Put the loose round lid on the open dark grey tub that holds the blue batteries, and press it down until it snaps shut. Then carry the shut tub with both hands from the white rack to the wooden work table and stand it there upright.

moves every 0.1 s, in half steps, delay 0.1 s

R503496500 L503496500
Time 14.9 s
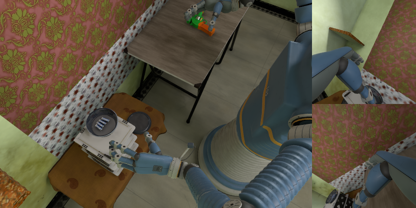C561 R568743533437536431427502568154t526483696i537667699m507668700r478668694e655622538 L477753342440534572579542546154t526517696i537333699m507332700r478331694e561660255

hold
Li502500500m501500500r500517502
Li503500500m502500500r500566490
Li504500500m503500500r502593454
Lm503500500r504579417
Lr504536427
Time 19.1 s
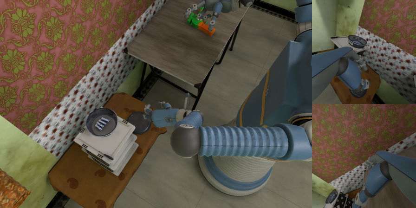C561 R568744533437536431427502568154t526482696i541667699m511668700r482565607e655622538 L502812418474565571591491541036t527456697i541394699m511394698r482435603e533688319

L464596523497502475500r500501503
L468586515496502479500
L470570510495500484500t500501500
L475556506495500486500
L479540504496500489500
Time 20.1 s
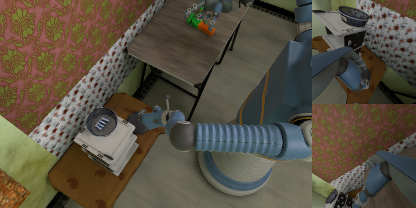C561 R568744533437536431427502568154t526482696i541667699m511668700r482565607e655622538 L494838425491571570587472540044t527460698i541390700m511391699r482436607e533697326

hold
hold
L501496496
hold
hold
L501496496
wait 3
L501498498
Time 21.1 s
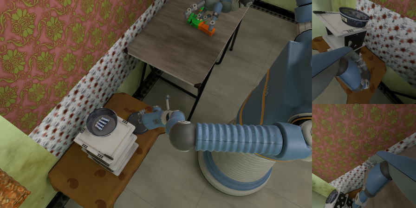C561 R568744533437536431427502568154t526482696i541667699m511668700r482565607e655622538 L494837424490571570587473540044t527460698i541390700m511391699r482436607e533697326

R501504498e493516502 L501506498e501512506
R501518498e493528502 L501518498e501526506
R502534497e493546502 L501536498e499542504
R502550497e492560507 L501550498e501556506
R502562497e491570511 L501562498500500500500e501568506
R501560498e493570509 L501560498e501566506
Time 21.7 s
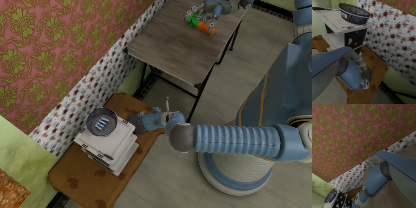C561 R568752533437536431427502568154t526482696i541667699m511668700r482565607e655630539 L494846424491571569587473540044t527460698i541390700m511391699r482436607e533705326

R501556498e492568507 L501558498e501566506
R502550497e493562502 L501552498e501560506
R502548497e492558501 L502550497e501558506
R502548497e492558501 L501548498e501556506
R501548498e493558502 L501548498e501556506
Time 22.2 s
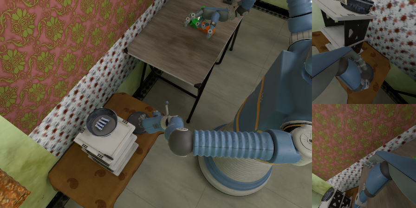C561 R568763533437536431427502568154t526482696i541667699m511668700r482565607e654642539 L494857424491571569587473540044t527460698i541390700m511391699r482436607e533717326

R501550498e493558502 L501550498e501556506
R501548498e493558502 L501550498e501556506
R502546497e493556502 L501548498e501554506
R501540496e494552498 L501542498e501550506
R501530496e498542493 L501530498e500540503
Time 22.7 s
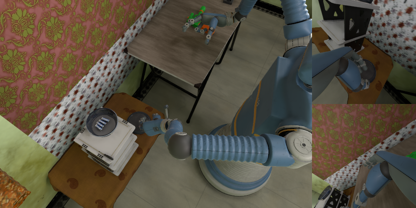C561 R568774533437536431427502568154t526482696i541667699m511668700r482565607e655653539 L494868424491571569587473540044t527460698i541390700m511391699r482436607e533728326

R501516498e498528493 L500516497
hold
hold
L501498498
hold
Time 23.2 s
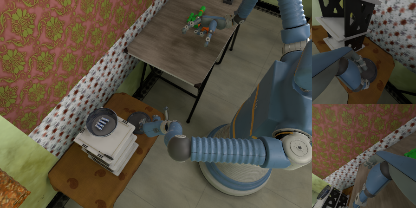C561 R568777533437536431427502568154t526482696i541667699m511668700r482565607e655656538 L494871424490571569587473540044t527460698i541390700m511391699r482436607e533731325

hold
hold
L495498504
L485500509
L468500518
L451504528
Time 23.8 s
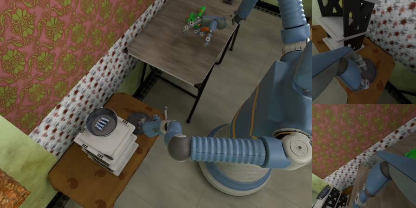C561 R568777533437536431427502568154t526482696i541667699m511668700r482565607e655656538 L492872426490571569587473540044t527460698i541390700m511391699r482436607e533731327

L431504540
L415508548
L404508555
L397508557
L395508560499498502500
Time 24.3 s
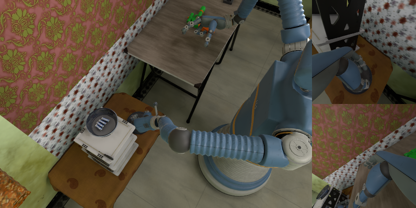C561 R568777533437536431427503568154t526482696i541667699m511668700r482565607e655656538 L474874436492571570587471539044t527460698i541390700m511391699r482436607e534735338

L396508559
L408520553
L426530544
L451540530
R501496496 L475544516
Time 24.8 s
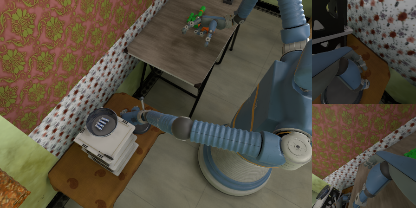C561 R568777533437536431427502568154t526482696i541667699m511668700r482565607e655655538 L455881447493571570587470539044t527460698i541390700m511391699r482436607e540745355

L494538505
L501528498
L509516492
L515506487
L526500482
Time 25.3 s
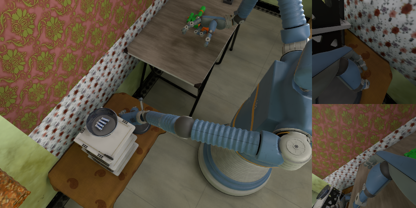C561 R568777533437536431427502568154t526482696i541667699m511668700r482565607e655655538 L455886447491572569587472540044t527460698i541390700m511391699r482436607e542752358

L533498477
L545498472
L556500467
L567500459
L574498456
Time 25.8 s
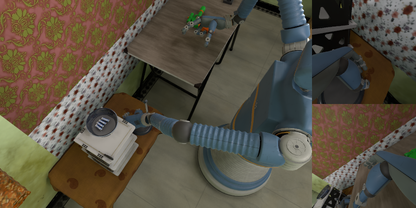C561 R568777533437536431427502568154t526482696i541667699m511668700r482565607e655656538 L466886441489572569587474541044t527460698i541390700m511390699r482436607e538748349

L576498455
L573498458m500499501
L565500462
L555500469
L541500476m500501500e496506472
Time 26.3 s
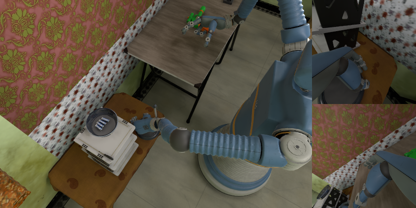C561 R568777533437536431427502568154t526482696i541667699m511668700r482565607e655656538 L478886434489572569587474541044t527460698i541390700m511389700r482436607e536745338

L528502484
L516502489m500501499
hold
hold
hold
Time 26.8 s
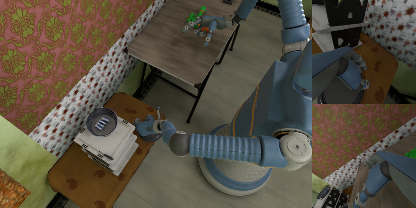C561 R568777533437536431427502568154t526482696i541667699m511668700r482565607e655656538 L482886432490571569587473540044t527460698i541390700m511390699r482436607e535745335

L502498497m499500500
hold
hold
hold
Lm500500501
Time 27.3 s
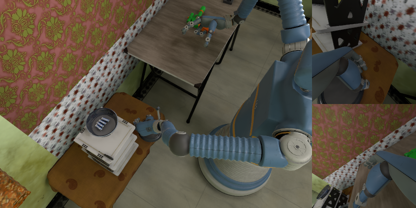C561 R568777533437536431427502568154t526482696i541667699m511668700r482565607e655656538 L482886432490572569587473540044t527460698i541390700m511390699r482436607e535745335

hold
hold
hold
Lm500499500
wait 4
L505498496
L509498495
L511498493m500499500
L511498493
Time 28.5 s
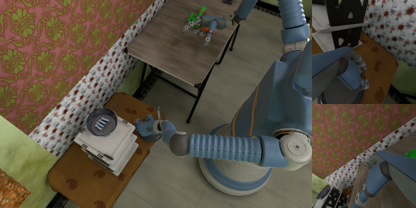C561 R568777533437536431427502568154t526482696i541667699m511668700r482565607e655656538 L483886431490572569587473540044t527460698i541390700m511390700r482436607e535745335

L506488495
L500476497
L494452498499500502500
L492436497497504508500
L509446489489508517500m500501500
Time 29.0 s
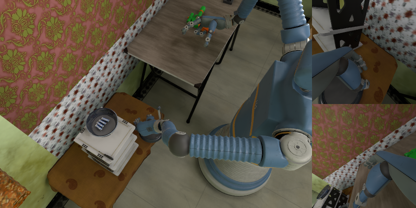C561 R568777533437536431427502568154t526482696i541667699m511668700r482565607e655656538 L483880431489572569588474540044t527460698i541390700m511389699r482436607e534740333

L526466480485512526500
L541484473481514534500
L548492471481516538500
L549496470482516539500
L549498470482516539500
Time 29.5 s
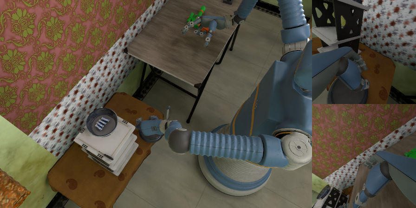C561 R568777533437536431427502568154t526482696i541667699m511668700r482565607e655656538 L490876424477577559595504532044t527460698i541390700m511390699r482436607e534737336

L549498470481516538500
L549498470481516538500
L550498471481516538500
L552500469481516538500
L550500468481516538500
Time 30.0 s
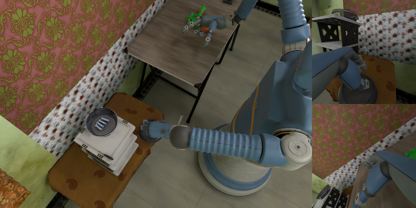C561 R568777533437536431427502568154t526482696i541667699m511668700r482565607e655656538 L498875418463577552593531520044t527460698i541390700m511390699r482436607e536743343

L549498470481516538500
L549500470481516538500
L549500470481514538500
L549502467481514538500
L549500467481514538500
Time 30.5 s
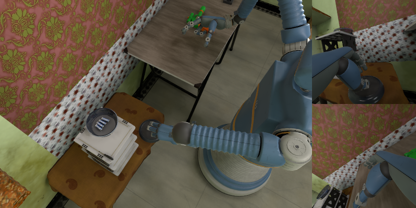C561 R568777533437536431427502568154t526482696i541667699m511668700r482565607e655656538 L507875411448572546582558503044t527460698i541390700m511390699r482436607e540752351

L549502467479516540500
L547500468481516541500
L549502467479516540500
L547504468481514538500e527564514
L546514470482514537500e521576473
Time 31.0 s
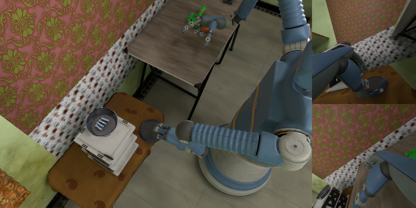C561 R568777533437536431427503568154t526482696i541667699m511668700r482565607e655656538 L516875404434562543562577484044t527460698i541390700m511390699r482436607e545763357

L544526473486514535500e513594409
L533550477491510531500e521614372
L519578482499506524500e541630369
L499586494502504517500e553622399
L482578504504504511500e552596439
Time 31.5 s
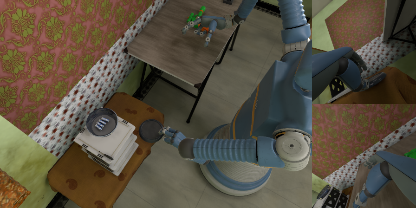C561 R568777533437536431427502568154t526482696i541667699m511668700r482565607e655656538 L521886400424550542543587476044t527460698i541390700m511390699r482436607e552786337

L467552513
L462528519
R501496498 L467510517
L473500515
L484498508
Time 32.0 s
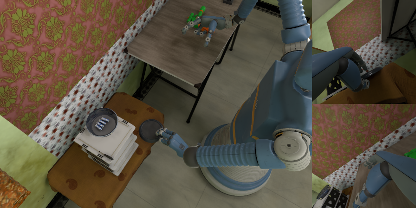C561 R568777533437536431427503568154t526482696i541667699m511668700r482565607e655656538 L514893404424547544541588476044t527460698i541390700m511390699r482436607e556793335

hold
hold
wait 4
L502498501
hold
hold
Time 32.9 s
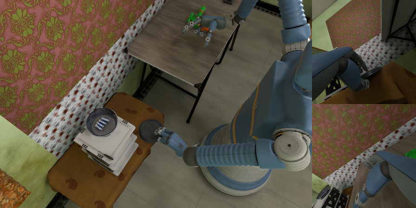C561 R568777533437536431427502568154t526482696i541667699m511668700r482565607e655656538 L514893405424548544541588476044t527460698i541390700m511390699r482436607e556793335

hold
Lt500499500i500502500m500501500
Lt500496500i500505500m500505500
hold
Lt500496500i500505500m500505500
Lt500497500i500505500m500505500
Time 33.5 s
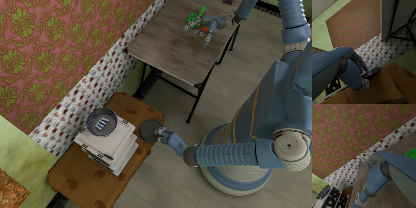C561 R568777533437536431427502568154t526482696i541667699m511668700r482565607e655656538 L514893405424548544541588476035t527456698i541396700m511395699r482436607e556793335

Lt500497500i500505500m500505500
Lt499497500i500505500m500505500
Lt499496500i500505500m500505500
Lt500496500i500505500m500505500
Lt500501500i500501500m500505500
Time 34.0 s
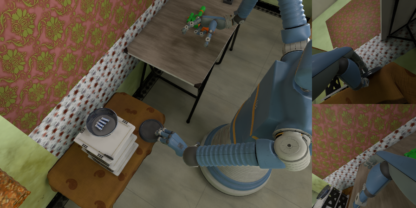C561 R568777533437536431427502568154t526482696i541667699m511668700r482565607e655656538 L514893405424548544541588476025t526453698i542402700m511402700r482436607e556793335

Lt501495499i500503499m500502499r500500499
Lt501486496i499506497m499504497r500500496
Lt502477494i499509497m499507496r500500495
Lm499509496r500500495
Lt502482495i498510497r500500495
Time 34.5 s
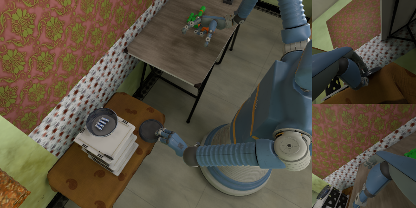C561 R568777533437536431427502568154t526482696i541667699m511668700r482565607e655656538 L514893405424547545540589477020t527449697i542403699m511402699r482436602e556793335

Lm500511496r500500495
L500500500r500499495
Lt501484496r500499496
Lr500499496
Lr500499496
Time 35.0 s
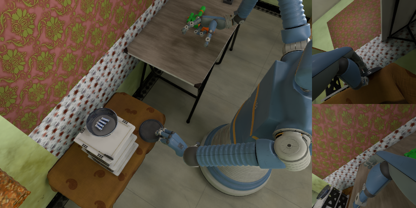C561 R568777533437536431427502568154t526482696i541667699m511668700r482565607e655656538 L514892405423546545540589477020t527448697i541403699m511402699r482434594e556794335

L501498498500500497500
L501494498500500500500r500498498
L502484497502500501500
L506472495504500505500r500498499
R502496497 L512458491505500509500e494496485
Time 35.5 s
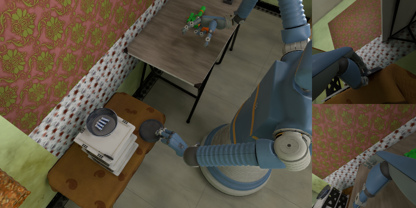C561 R568777533437536431427502568154t526482696i541667699m511668700r482565607e655656538 L514890404422544545538590479016t527446697i541404699m511404699r482432591e556794335

L521446486507500513500t501485496i499511497m499511496e494500462
L529438482509500515500e494502442
L536434477507500513500e497502429
L536438477509502512500t501488497i498510497m499509496e500504429
L532444479509502512500e503506434
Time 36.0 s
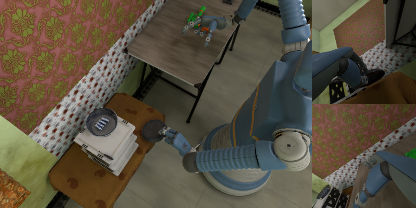C561 R568777533437536431427502568154t526482696i541667699m511668700r482565607e655656538 L520878401418535546530594482010t527443696i541407699m511407699r482431590e555793324

L523458483e506508446
L517468488507502508500t501487497i499511497m500510496e507510458
L510480490e506508472
L506488495e505508486
Lt501485496i498512496m499512495
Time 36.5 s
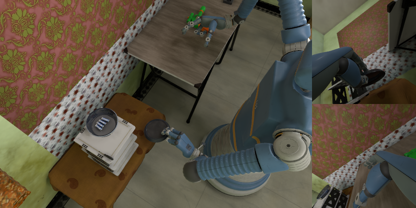C561 R568777533437536431427502568154t526482696i541667699m511668700r482565607e655656538 L523872399417530547527595485010t527443697i542408700m512407699r482431590e555794316

hold
hold
hold
R495496494t500508502i501488501m500492500 L501490498e499498492
R485496486502498501500t500511502i501484501m500488500 L501478498e498492480
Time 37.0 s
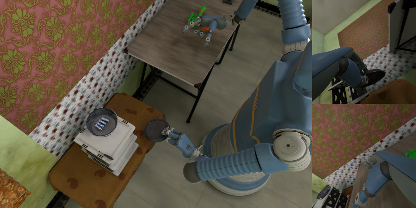C561 R568777533437536431427502568154t526484697i541663699m511666700r482565607e655656538 L523872399417530548526595485009t527443697i542408700m512407700r482431590e556794315

R470496474503496500500t500510501i500487500m500488500 L501460498e493482464
R455496463506496499500t500512500i500489500m500488500 L501440498e488474447
R438498449507494498500t500510500i500488500m500488500 L501418498e489468423
R424496438508494499500t500511500i500487500m500488500 L501398498e494466399
R413494430508492499500t500511500i500488500m500488500 L501380498502500501500e504464381
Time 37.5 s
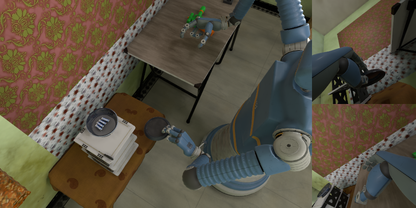C561 R558778525440538430424501565114t527503698i542640700m511645700r482565607e648655535 L524859399417531546527595485009t527443697i542408700m511407700r482431590e553789303

R406496425511492499500t500511500i500488500m500488500 L500368497e514466374
R403496422511492499500t500510500i500488500m500488500 L500358497503502502500e514462387
R402496421511492499500t500510500i500488500m500488500 L500356497503502502500e502450413
R400496420511492499500t500510500i500488500m500488500 L501356498e489440439
R400496420511492499500t500510500i500495500m500488500 L501358498506502502500e484434455
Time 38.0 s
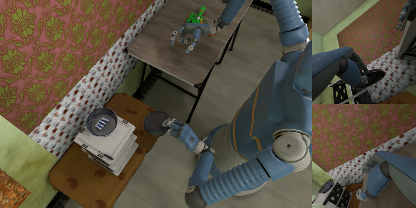C561 R537778509446544428419497559079t527519698i542621700m511626700r482565607e635655525 L523832399417534545529594484009t527443697i542408700m511407700r482431590e554779281

R402496421511492499500t500510500i500495500m500490500 L501358498506500502500e484434462
R402494421510492500500t500510500m500495500 L501358498e485434463
R400494423510494500500t500500499i500498500m500499500 L503358500503500502500e486434466
R400496423510494500500t500508498i500494499m500494498r500500497 L500358500502500501500e489432466
R400494423511494499500t500504500i500499500m500499500r500500499 L492358497e492430468
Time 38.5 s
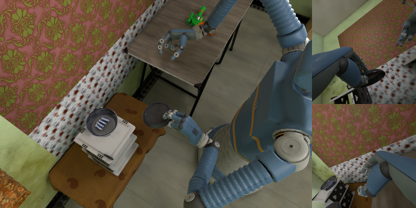C561 R516778493452549428415494553061t527529697i542615699m511616699r482565606e621656512 L523802399417534545531594485009t527443697i542408700m511407700r482431590e551764273

R402496421513492500500t500508500i500497500m500497500r500500498 L482362494502498501500e494428465
R400494423512492501500t500500501i500503501m501502501r500500502 L463370489502498501500e499422459
R400494423512492501500i500502500 L443380481502498501500e507418452
R400496423510494500500t500499500 L418400475502498501500e514420445
R400494423510494500500m500501500 L400422468502498501500e521426443
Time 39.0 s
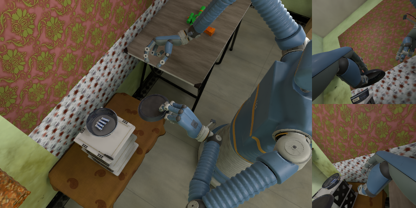C561 R495779476458555428411491545056t527534698i542616700m511615699r482565607e610659498 L514777396417536543532593484009t527443697i542408700m511407700r482431590e552747263

R400494423510494500500 L386450465503496500500
R402494424512494501500 L377472463501496498500
R401494426512494501500e449540432 L373490462
R402496424512494501500 L369500459500496500500
R401494426512494501500 L371506461500496500500
